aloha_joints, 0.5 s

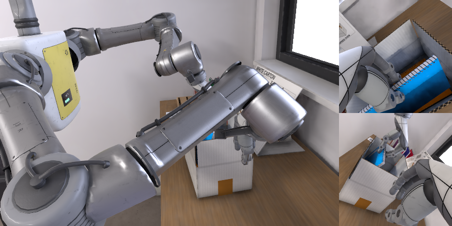R joints 40 65 -25 98 115 -72 -51, 618 -299 1022, 4 26 -97, 15 95 26, 29, tips 15 28 134, 25 74 135, 7 74 136, -11 74 131. L joints 93 30 -89 110 70 -78 105, 570 -76 1001, -28 -1 -96, -96 -3 28, 4, tips 16 -36 134, 25 -57 135, 5 -56 136, -11 -56 131. Torso joints 751. Base. Camera 429 -822 1365, 3 92 -38, 99 -7 -9
[1.628, 0.518, -1.545, 1.927, 1.221, -1.368, 1.836, 0.04, 0.016, -0.036, 0.134, 0.025, -0.057, 0.135, 0.005, -0.056, 0.136, -0.011, -0.056, 0.131, 0.702, 1.129, -0.430, 1.709, 2.012, -1.264, -0.893, 0.28, 0.015, 0.028, 0.134, 0.025, 0.074, 0.135, 0.007, 0.074, 0.136, -0.011, 0.074, 0.131, 0.751, 0.000, 0.000, 0.000]

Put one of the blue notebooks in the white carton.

[1.556, 0.479, -1.576, 1.853, 1.263, -1.312, 1.780, 0.00, 0.014, -0.060, 0.125, 0.022, -0.045, 0.130, 0.005, -0.045, 0.130, -0.012, -0.053, 0.130, 0.703, 1.131, -0.428, 1.711, 2.014, -1.264, -0.891, 0.29, 0.015, 0.028, 0.134, 0.025, 0.074, 0.135, 0.006, 0.074, 0.136, -0.011, 0.074, 0.131, 0.750, 0.000, 0.000, 0.000]
